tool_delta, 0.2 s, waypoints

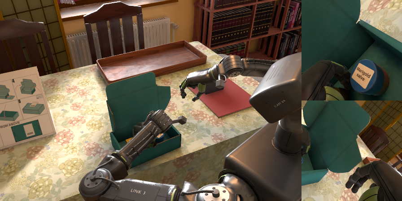R 131 644 914, -24 96 11, -90 -27 36, 28, tips 15 26 124, 24 69 125, 6 68 125, -10 40 66, -21 39 60. L -53 773 780, -16 99 -4, 39 2 -92, 40, tips 15 -19 124, 23 -72 125, 6 -74 125, -10 -40 66, -21 -39 59. Base. Camera 1544, -3 58 81, 100 5 0

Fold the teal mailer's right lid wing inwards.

R500501501500500500501t500500500i500500500m500500500r500499501l501500500 L502503511497500501501t501500500i502496502r500500500l500500500 B500500500
